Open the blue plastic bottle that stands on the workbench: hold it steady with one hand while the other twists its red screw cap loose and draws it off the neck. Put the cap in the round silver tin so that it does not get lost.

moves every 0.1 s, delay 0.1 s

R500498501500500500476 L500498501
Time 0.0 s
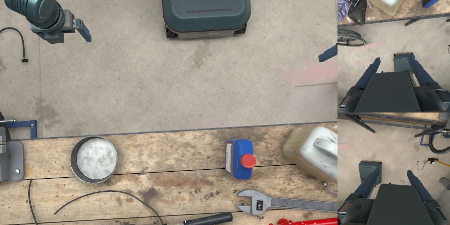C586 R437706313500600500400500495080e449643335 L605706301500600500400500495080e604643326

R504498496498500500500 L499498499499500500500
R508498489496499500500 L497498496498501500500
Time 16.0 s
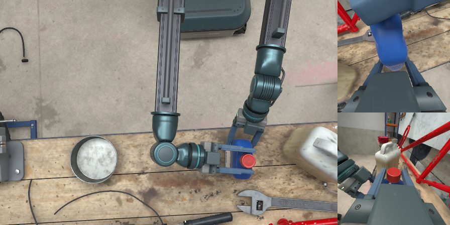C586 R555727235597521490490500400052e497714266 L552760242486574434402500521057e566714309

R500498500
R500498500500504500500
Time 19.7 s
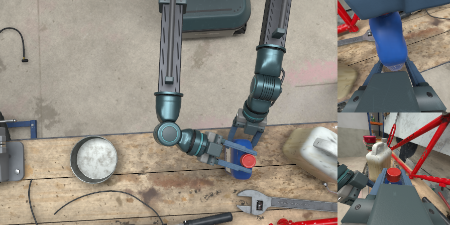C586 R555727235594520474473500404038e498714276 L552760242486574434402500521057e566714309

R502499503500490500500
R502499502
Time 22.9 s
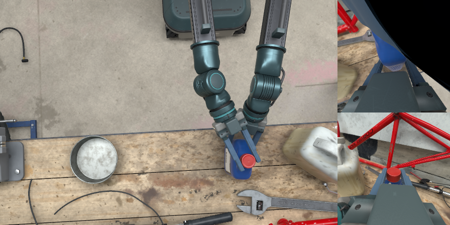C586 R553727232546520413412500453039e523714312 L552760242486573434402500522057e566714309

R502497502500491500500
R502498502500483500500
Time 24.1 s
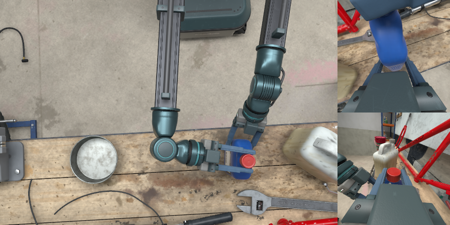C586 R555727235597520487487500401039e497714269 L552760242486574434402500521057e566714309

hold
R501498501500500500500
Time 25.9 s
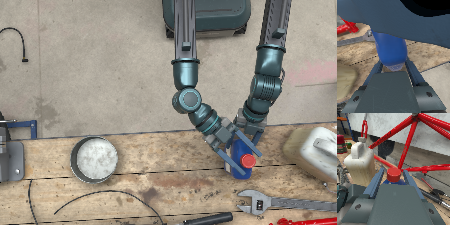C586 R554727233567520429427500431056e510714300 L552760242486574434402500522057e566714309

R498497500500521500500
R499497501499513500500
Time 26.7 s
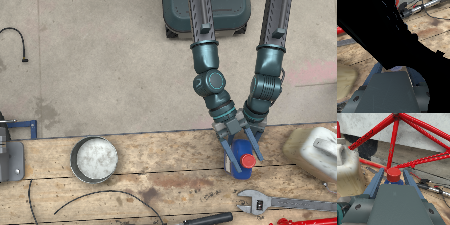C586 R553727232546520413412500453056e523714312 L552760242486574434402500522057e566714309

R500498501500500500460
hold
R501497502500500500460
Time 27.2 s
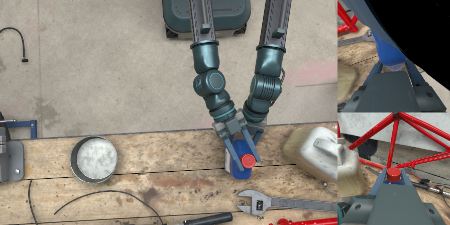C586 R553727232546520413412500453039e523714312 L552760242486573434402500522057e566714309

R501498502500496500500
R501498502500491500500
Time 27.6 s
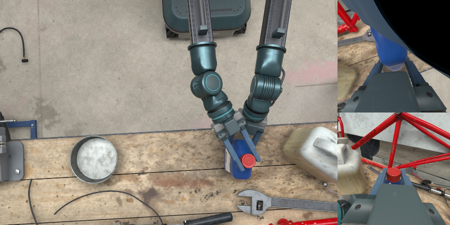C586 R553727232551520416415500448039e520714310 L552760242486574434402500522057e566714309

R503498503500472500500
R503498503500471500500
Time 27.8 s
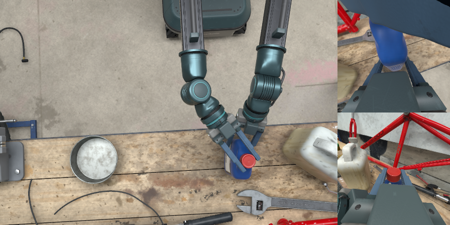C586 R553727233565520426425500434039e513714304 L552760242486574434402500522057e566714309

R503498504500472500500
R503498504500472500500
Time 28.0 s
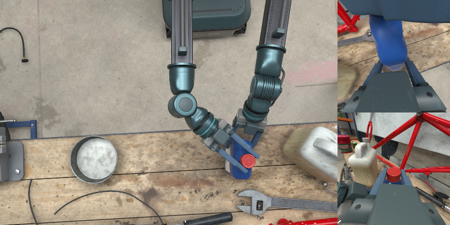C586 R554727233579520442441500419039e506714295 L552760242486574434402500521057e566714309

R503499504500471500500
R502499504500473500500
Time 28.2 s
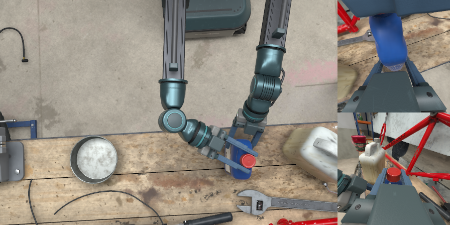C586 R554727234589520460459500409039e501714284 L552760242486574434402500521057e566714309

R502499504499480500500
R501498503500487500500
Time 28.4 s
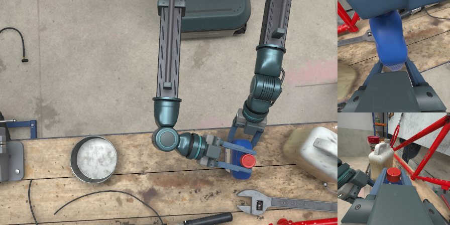C586 R555727235596520479478500402039e497714273 L552760242486574434402500521057e566714309

R501496502500494499500
R501493501500498498500
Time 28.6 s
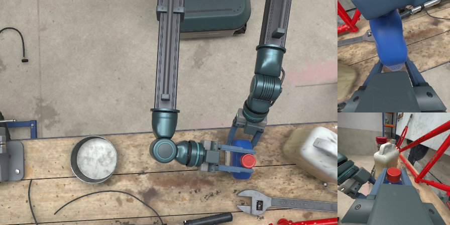C586 R555727235597520489488500401039e497714267 L552760242486574434402500521057e566714309

R501489501499500496500
R500486501499500495500
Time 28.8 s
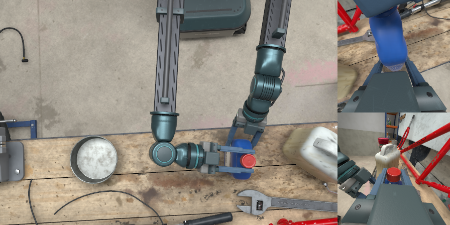C586 R555726235598518490490500400039e496714267 L552760242486574434402500521057e566714309

R500485501500500494500
R501486501500500494500
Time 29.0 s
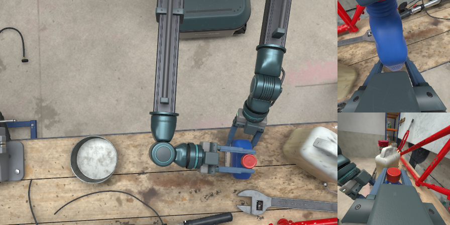C586 R555723235598514490490499400039e496714267 L552760242486574434402500521057e566714309

R501488501499500495500
R500490501
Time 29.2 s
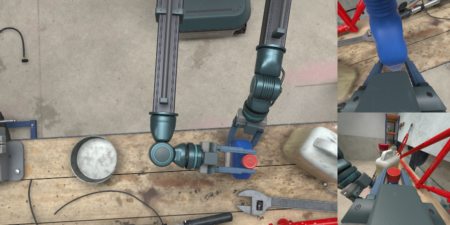C586 R555721235599510490490500400039e496714266 L552760242486574434402500521057e566714309

R500493501500500498500
hold
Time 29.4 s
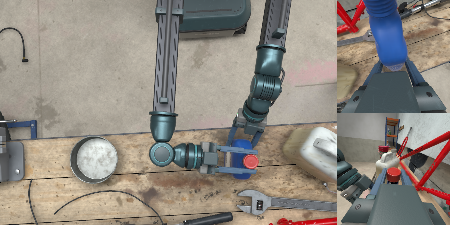C586 R555719235599508490490499400039e496714267 L552760242486574434402500521057e566714309

hold
hold
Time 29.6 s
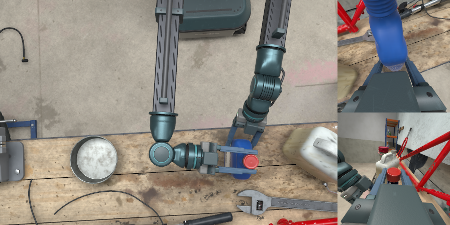C586 R555719235599507490490500400039e496714266 L552760242486574434402500521057e566714309

R500498501
L500498501500500500523
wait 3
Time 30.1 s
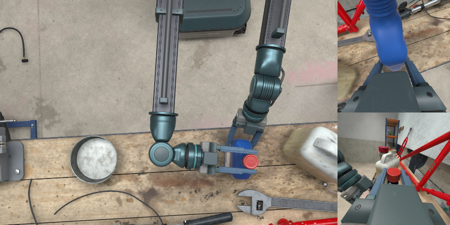C586 R555719235599507490490500400039e496714266 L552760242486574434402500521057e566714309

hold
hold
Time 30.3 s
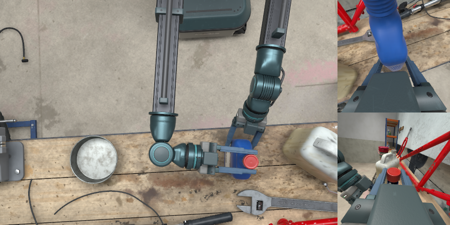C586 R555719235599507490490500400039e496714266 L552760242486574434402500521068e566714309

R499498501500501500500
R493498500500503500500 L501498505
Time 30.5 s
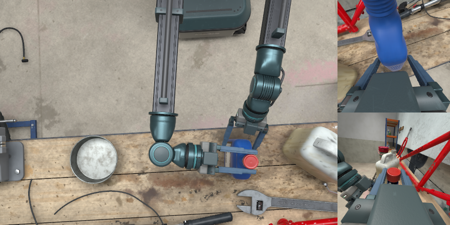C586 R555719235599507490490500400039e496714266 L552760242486574434402500521080e566714309

R482497500500505500500 L502497510
R464498499500511500500 L504497517
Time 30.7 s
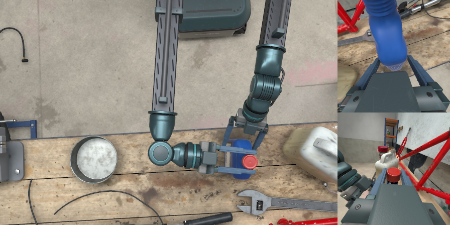C586 R553719235599507488488500401039e495714267 L552760243486574434402500522080e566714309

R448499497500516501500 L505498522
R439504497500518503500 L505498523
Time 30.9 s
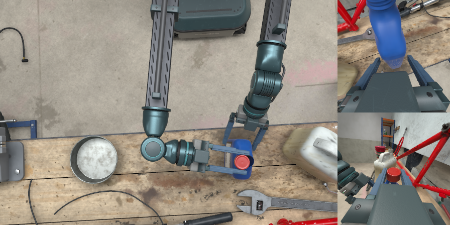C586 R546719234598507481481500402039e489714271 L553760246486573434402500522080e567714313

R438510496501519506500 L504499521501500500500
R438517496503519508500 L504501521502500500500
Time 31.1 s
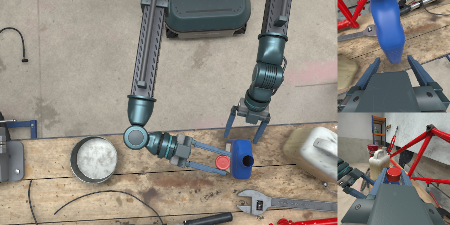C586 R533720234595509469469500405039e479714278 L554760251486574434402500521080e568714317

R440523496506519510500 L504501523502500500500
R440526496507519511500 L505501527502500500500
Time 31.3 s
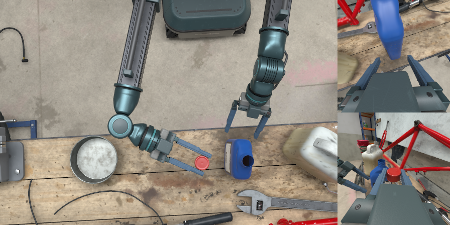C586 R520724233589515456455500410039e471714285 L554761255486574435402500522080e568714321

R440527497508518512500 L505502530502500499500
R439528497509518511500 L505502531503500499500
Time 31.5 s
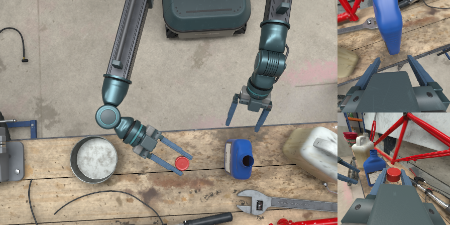C586 R507730232580524445443500418039e464714290 L555761261486575436402500521080e569714326

R440527497509518511500 L505502531503500500500
R439527498510518510500 L506502531503500500500
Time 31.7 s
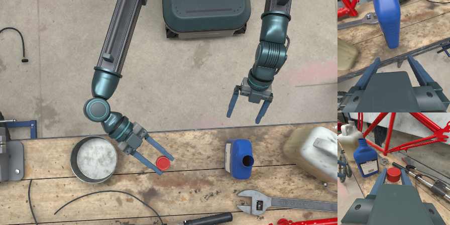C586 R493736231570534437433500426039e458714294 L556762267486577437402500522080e570714332

R438526498511519510500 L506502531503500499500
R438525498512519509500 L505502532503500499500
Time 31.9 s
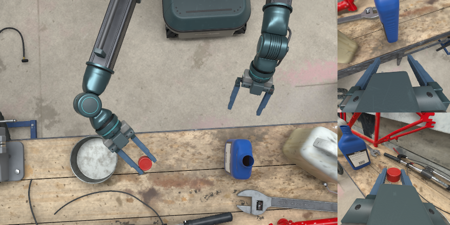C586 R480742231558544431424500435039e453714297 L558763274486578439402500521080e571714337

R438525498512519508500 L505502532503500500500
R438524498513519507500 L506502532503500500500
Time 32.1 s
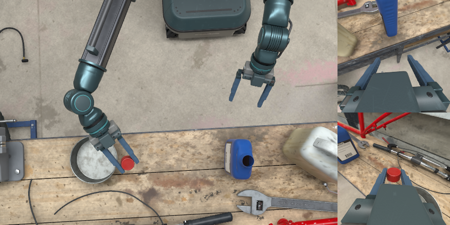C586 R466748230545553428415500447039e448714298 L559764281487579441402500521080e572714343

R441522499512518506500 L506502530503500499500
R455516500510513504500 L504501523
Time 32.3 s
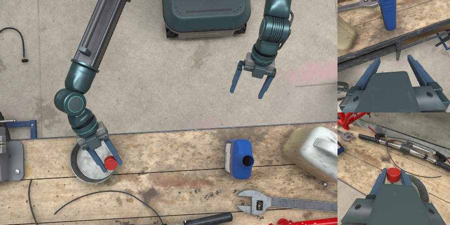C586 R453753230532562428409500459039e443714298 L560765287487581442402500521080e573714348

R472509500506508503500 L502500515
R488503500503504502500 L502499507501500500500
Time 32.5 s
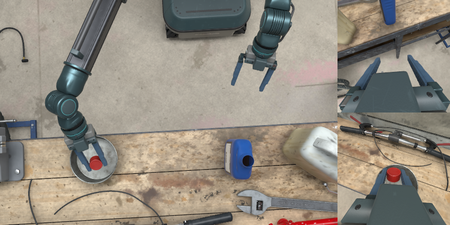C586 R442757230523568431405500469039e439714296 L561765293488581443402500521080e574714353

L501499503
R501498501 L501499501
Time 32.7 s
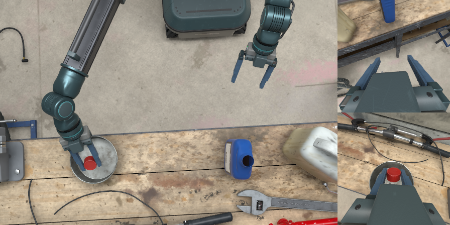C586 R438758229519570432404500472039e438714295 L561765294488582444402500521080e574714354

hold
hold
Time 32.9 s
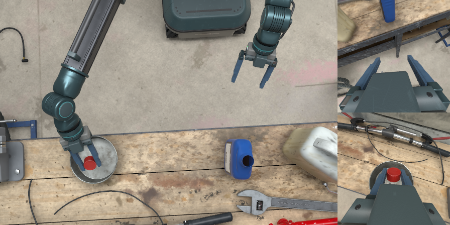C586 R438759229519571432404500473039e438714295 L561766294488582444402500521080e574714354

hold
L501498501
L501498502
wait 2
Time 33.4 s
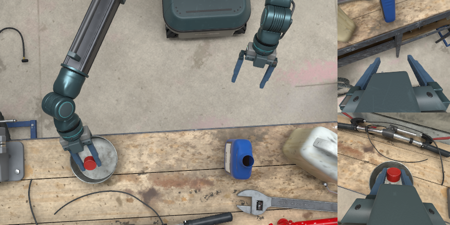C586 R439759229519570432404500472039e438714295 L561766294488582444402500521080e574714354

hold
R501500501 L501500501
R501506501e500508500 L501506501e500508500
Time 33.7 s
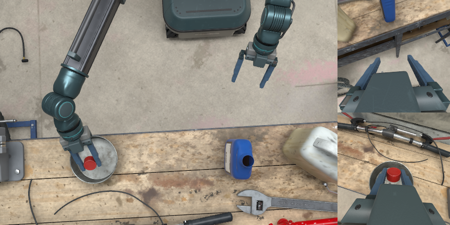C586 R439759229519570432404500472039e438714295 L561766295488582444402500521080e574714355

R500514501e500516500 L501515501e500516499
R500522501e500521498 L500523500e500521497
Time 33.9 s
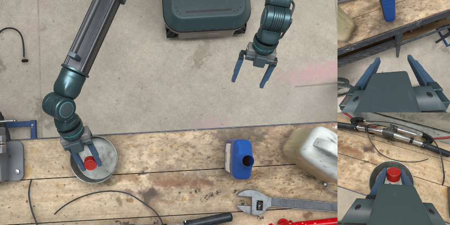C586 R439760229519571432404500472039e438715295 L561767295488582444402500521080e574715355

R500526501e501523497 L500527500e499523496
R501525501e501522497 L501526501e499522497
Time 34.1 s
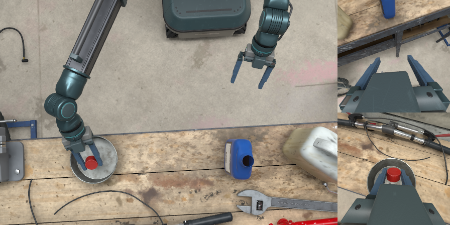C586 R438765229519571432404500472039e438720295 L561772295488582445402500521080e574720354

R501524501e501522498 L501525502e500522499
R501521501e500522500 L501522501e500522501
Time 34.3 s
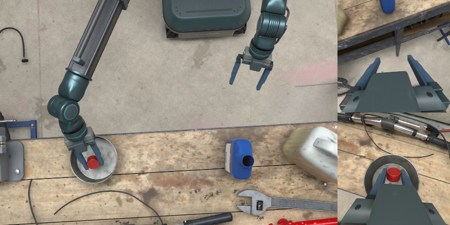C586 R439770229519572433404500472039e438725294 L561777294488583445402500521080e574725353

R501516501e499521503 L500517501e501521503
hold
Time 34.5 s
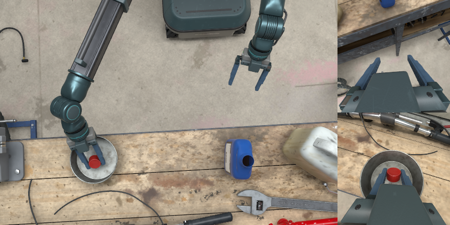C586 R439775229519571433404500472039e438730294 L561782295488583445402500521080e574730354

hold
hold
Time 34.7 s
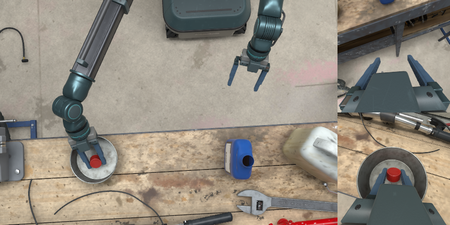C586 R439777230519570431404500472039e438733295 L561785295488582444402500521080e574733355

hold
hold
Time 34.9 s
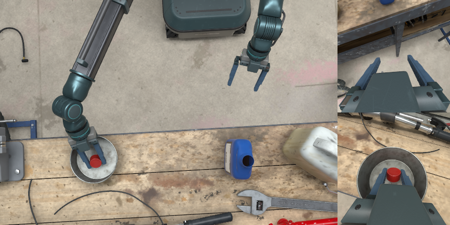C586 R439777230519570432404500472039e438733295 L561784295488582444402500521080e574733355

R500498501500500500521
hold
hold
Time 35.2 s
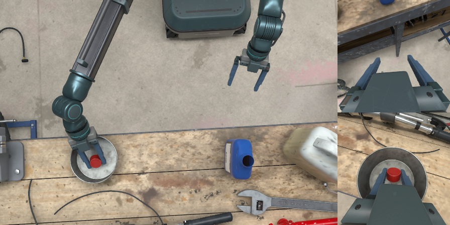C586 R439777230519570432404500472039e438733295 L561784295488582444402500521080e574733354

hold
hold
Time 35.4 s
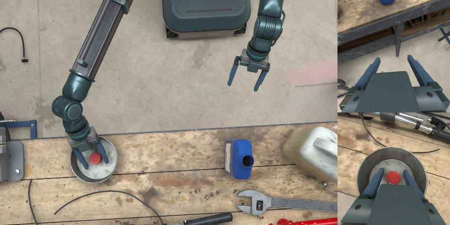C586 R439777230519571432404500472060e438733295 L561784295488582444402500521080e574733354

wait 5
R501494500e500497500 L501495501e500497500
R501487500e500490500 L501488501e500490500
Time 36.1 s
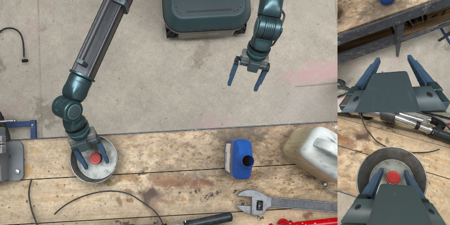C586 R439777230519571432404500472060e438733295 L561784295488582444402500521080e574733355

R501480501e500483500 L501481501e500483500
R500474502e500479502 L501475501e500479501
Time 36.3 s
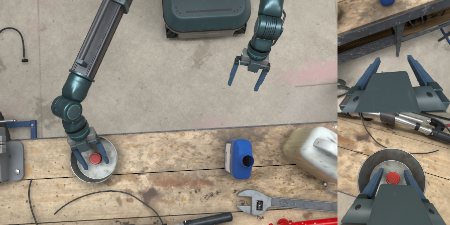C586 R439776229519570432404500472060e438731295 L561783295488582444402500521080e574731355

R500469501e499478503 L501470500e501478504
R500469501e500478502 L500470501e501478503
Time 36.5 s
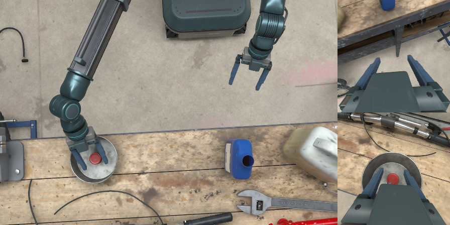C586 R439771230520570432404500472060e438726295 L561778295488582444402500521080e574726355

R501471501e500478501 L500471501e500478502
R501472501e500478500 L500472501e500478501
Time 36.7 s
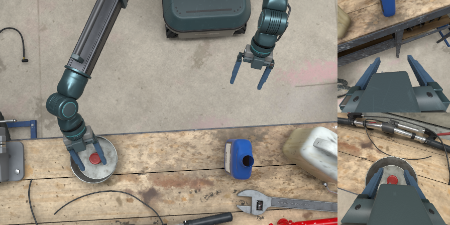C586 R439765230520569431404500472060e437721296 L561772295487581443402500521080e574721355

R501472501e500478500 L501472501e500478501
R501472501e500478500 L501472501e500478500
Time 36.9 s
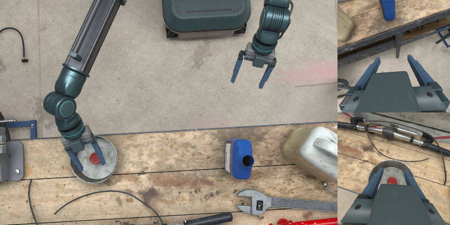C586 R439760230520569431404500472060e437716296 L561767295487581443402500521080e574716355

R501472501e500478500 L501472501e500478500
R500472500e500478500 L500472500e500478500
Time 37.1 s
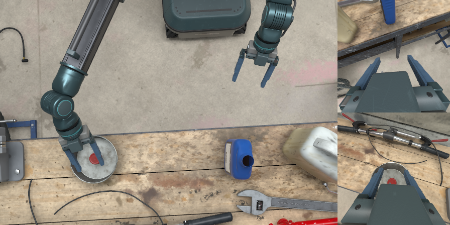C586 R439755230520569430404500472060e438711296 L561762295487581442402500521080e574711356

R500474500e500478499 L500474501e500478499
R501479501e501478497 L501479501e499478496
